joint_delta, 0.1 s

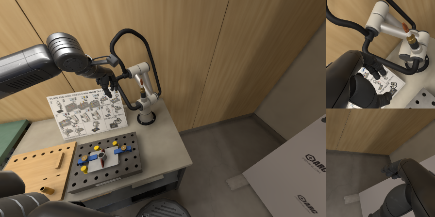R joints 43 104 -22 124 88 -73 40, 348 -422 435, 0 0 -100, 99 -17 0, 96, tips 15 -12 123, 21 106 124, 4 106 125, -13 107 122, -28 104 102. L joints 111 73 -92 120 73 -82 59, 434 321 407, 0 -1 -100, -98 -19 0, 34, tips 15 -22 124, 24 -71 126, 6 -71 125, -10 -40 64, -21 -39 59. Torso joints 373. Base. Head 12 44. Camera 72 16 709, 70 15 -70, 21 -98 0

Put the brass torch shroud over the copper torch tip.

Rt500500500 L476622497583482525464500t500500500i500500500m500500500r500500502l500500501 B500500500
